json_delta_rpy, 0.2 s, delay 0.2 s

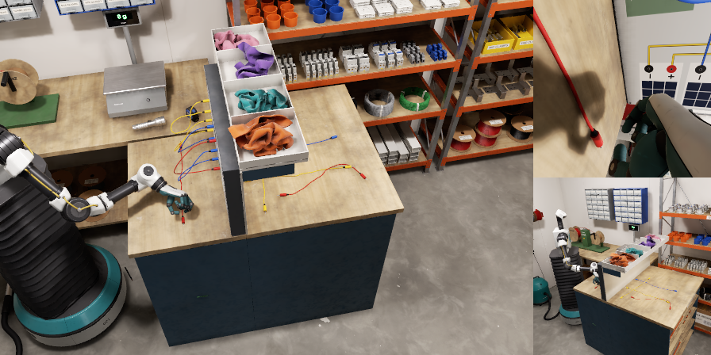R 356 -653 43, -46 -57 -68, 74 -67 7, 8, tips 17 31 106, 18 64 107, 7 44 74, -10 40 66, -22 39 60. Base. Camera -464 -1761 1691, 53 42 -73, 60 -80 -3

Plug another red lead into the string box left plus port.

{"arm": {"position": {"x": -0.1, "y": -0.2, "z": -10.6}}}
